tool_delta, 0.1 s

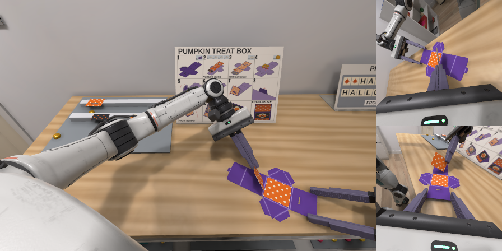R 345 482 201, -73 53 44, 51 0 86, 75. L 201 451 311, 51 65 -57, -81 59 -5, 0. Base. Head 31 43. Camera 500, 0 68 73, 100 0 0

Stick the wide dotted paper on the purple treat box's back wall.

R500500500500500500495 L500495500500492515500 B500500500 E500500
